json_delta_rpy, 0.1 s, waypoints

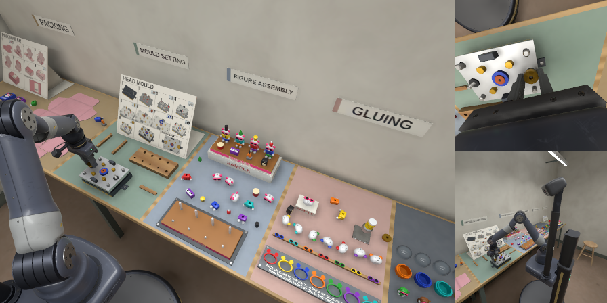R 436 313 876, 0 0 -100, -7 100 0, 29. Base. Camera 48 -525 1736, 61 29 -74, 43 -90 0

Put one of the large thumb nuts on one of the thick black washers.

{"arm": {"position": {"x": 0.0, "y": -0.5, "z": -0.9}, "rotation": {"roll": -0.1, "pitch": 0.0, "yaw": -15.9}, "grip": 0.00}, "base": {"forward": 0.0, "left": 0.4, "turn_left": 0.0}}
